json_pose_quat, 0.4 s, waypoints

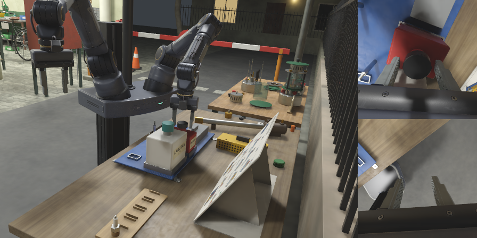R 351 -540 336, 0 0 -100, -17 -99 0, 48. L 450 -57 146, 0 0 -100, 82 58 0, 60. Base. Camera 1231 -898 592, -65 68 -35, 70 71 7
{"right": {"position": [0.351, -0.540, 0.336], "rotation": [0.001, -0.996, 0.086, -0.001], "gripper": 0.048}, "left": {"position": [0.450, -0.057, 0.146], "rotation": [0.001, -0.461, -0.888, -0.001], "gripper": 0.060}, "base": [0.000, 0.000, 0.000]}

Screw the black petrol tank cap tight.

{"right": {"rotation": [-0.002, -0.996, 0.086, -0.002]}, "left": {"position": [0.450, -0.057, 0.149], "rotation": [0.000, -0.159, -0.987, -0.001]}, "base": [0.000, 0.001, 0.000]}
